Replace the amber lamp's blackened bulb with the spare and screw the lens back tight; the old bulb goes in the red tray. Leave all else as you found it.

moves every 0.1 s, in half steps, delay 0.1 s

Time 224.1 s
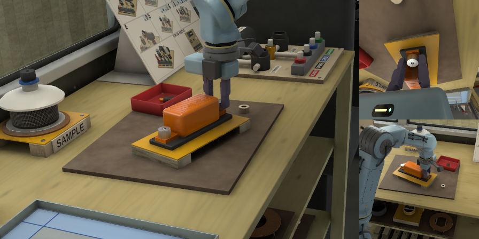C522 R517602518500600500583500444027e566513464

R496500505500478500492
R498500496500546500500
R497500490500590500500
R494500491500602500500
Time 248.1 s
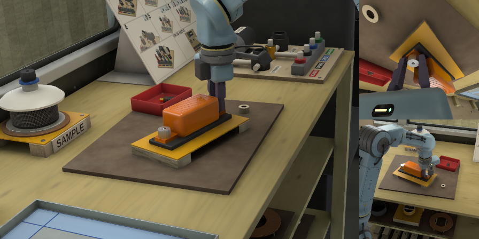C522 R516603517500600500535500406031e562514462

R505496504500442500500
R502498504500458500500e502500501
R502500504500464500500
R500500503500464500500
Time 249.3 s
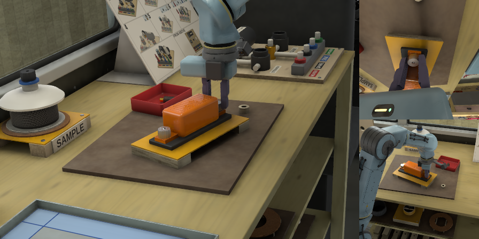C522 R517602519500600500588500453023e565514465

R495506494500596500494
R496506495500564500500
R498506499500534500500
R500506497500522500500
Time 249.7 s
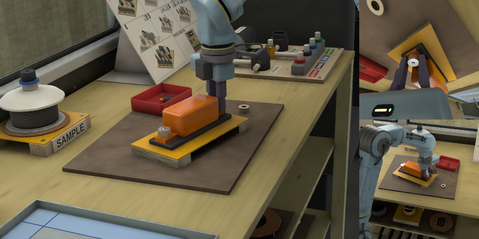C522 R516602517500600500543500410023e562514462

R501506498500518500500
R501506498499518502500
R501506498500504500510
R507504500500460500504
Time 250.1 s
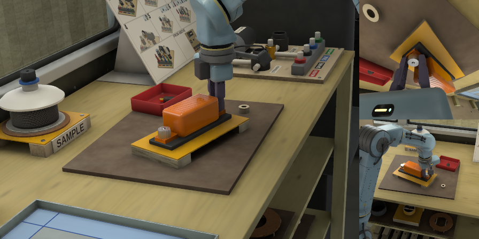C522 R515602517500600500530500405023e561514461

R510500503500416500500
R510496507500398500500
R506498509501396498500
R503500510500410500500
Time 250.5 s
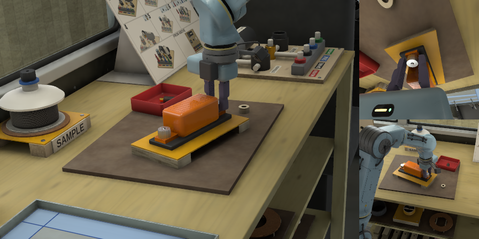C522 R517603518500600500572500430027e564513463

R500500507500434500492
R496502502500492500500
R496504495500558500500
R494506491500594500500
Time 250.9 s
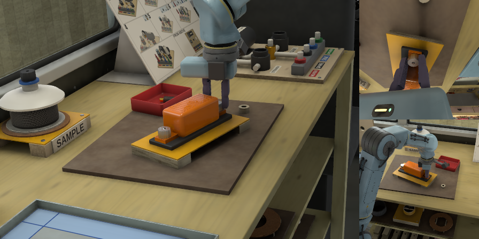C522 R517603519500600500594500466023e566514466

R493506492499606502494
R493506492499596502500
R495506496500562500500
R497506498500534500500
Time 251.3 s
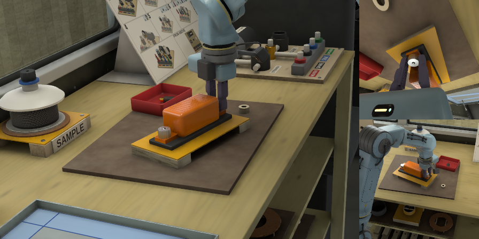C522 R516603517500600500550500414022e563513463

R498506499500522500500
R498506499500520500500
R498506499500518500500
R498506499500516500500
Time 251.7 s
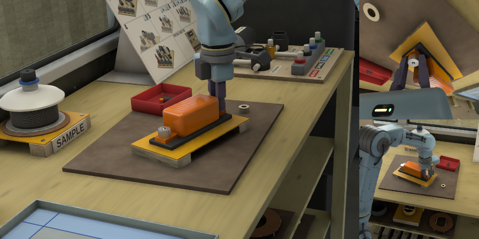C522 R516603517500600500532500405022e562513462

R498506499500510500500
hold
hold
R503502500500486500510
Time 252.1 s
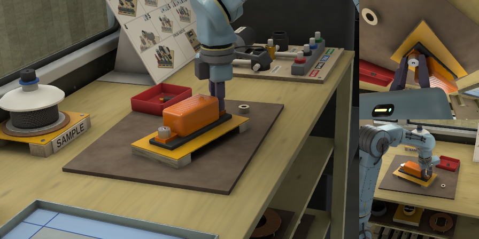C522 R515603517500600500526500403022e561514461

R506500499500464500504
R509498502500434500500
R508498506500412500500
R507500510500400500500
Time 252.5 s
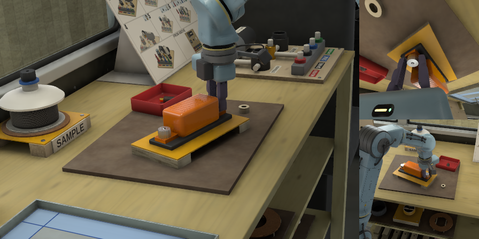C522 R516602517500600500551500414026e563513462

R504500511500400500500
R501500508500420500500
R498500506500452500489
R498506503500478500500
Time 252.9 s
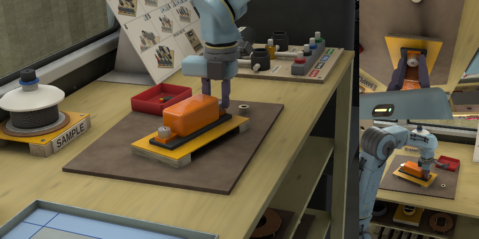C522 R517602519500600500594500465026e566514466

R499510502500498500500
R498512499500520500500
R500512497500540500500
R501512496500550500500
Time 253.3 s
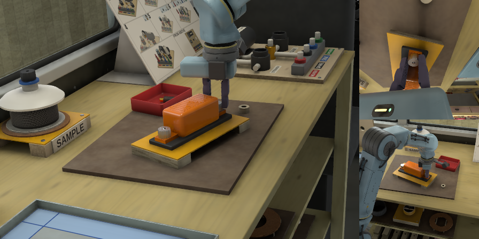C522 R517602519500600500595500469022e566514467

R498512496500552500490e484500488
R498512496500552500500
R498512496498550499500
R498512496498552499500
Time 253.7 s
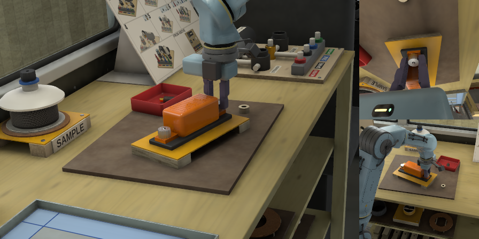C522 R517602518500600500578500438022e564513464

R498512496500552500500
R498512496500552500500
R498512496497550500500
R498512499497532500500
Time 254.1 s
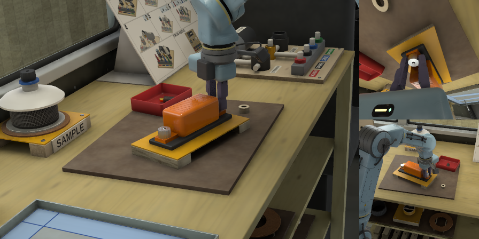C522 R516602518500600501551501414022e562513462

R500512500498514499500
hold
hold
R500508500
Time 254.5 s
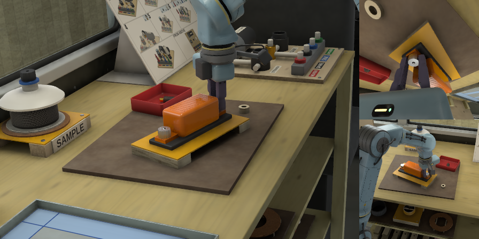C522 R516602517500600500538500408022e562513462

R501504498500502500510
R504502498500498500505
R504502498500492500500
R503500500498490499500
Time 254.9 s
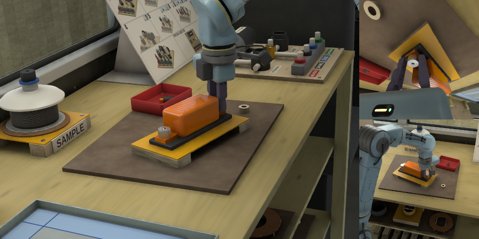C522 R516603517500600500540500408027e562513461

R500500500500490500500
R499500502500492500500
R499500502500496500488
R500508503
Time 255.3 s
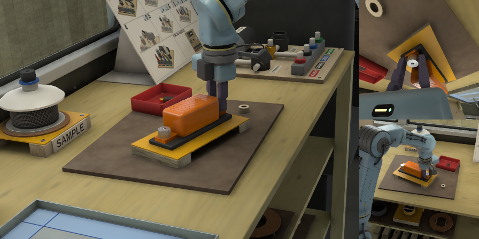C522 R516603517500600500546500411025e562513462

R500512500500504500500
R498514499500514500500
R498514499498524499500
R498514499498528499490
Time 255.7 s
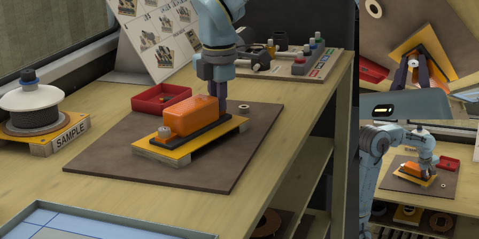C522 R516603517499600501540501409022e562513462

R498514499498528499500
R498514499498518499500
hold
hold
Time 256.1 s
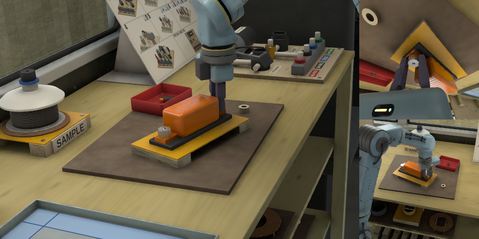C522 R516603517499600501527501404022e561513461

R500508500
R500504500
hold
hold
hold
R500500500500500500500
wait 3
R500500500500500500510
R500500500500500500505
